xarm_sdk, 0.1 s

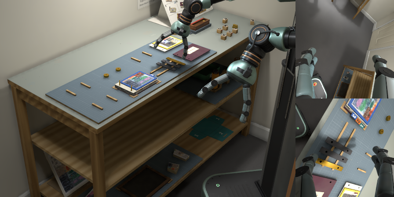R 372 -353 100, 41 6 -91, 89 -24 39, 126, tips 0 -73 145, 12 72 147, -12 72 147. L 379 409 282, 55 31 -77, 80 -44 40, 126, tips 0 75 145, 12 -74 147, -12 -74 147. Base. Camera 798 1475 1008, -15 -83 -53, -99 17 1
right.set_servo_cartesian([372.3, -353.2, 100.5, 156.7, -8.7, 78.4])
right.set_gripper_position(850)
right.move_thumb(0.0, -72.8, 145.2)
right.move_index(11.5, 72.3, 146.6)
right.move_middle(-11.5, 72.2, 146.5)
left.set_servo_cartesian([379.0, 409.3, 282.2, 152.6, -29.5, 75.5])
left.set_gripper_position(850)
left.move_thumb(0.0, 75.1, 145.4)
left.move_index(11.5, -74.1, 146.5)
left.move_middle(-11.5, -74.1, 146.5)
base.move(0.0, 0.0, 0.0)

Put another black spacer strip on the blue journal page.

right.set_servo_cartesian([385.6, -348.6, 91.8, 166.1, -24.9, 60.0])
right.move_thumb(0.0, -73.2, 145.2)
right.move_index(11.5, 72.2, 146.7)
right.move_middle(-11.5, 72.1, 146.6)
left.set_servo_cartesian([379.0, 409.2, 282.3, 152.6, -29.5, 75.5])
base.move(0.1, 0.0, 0.0)
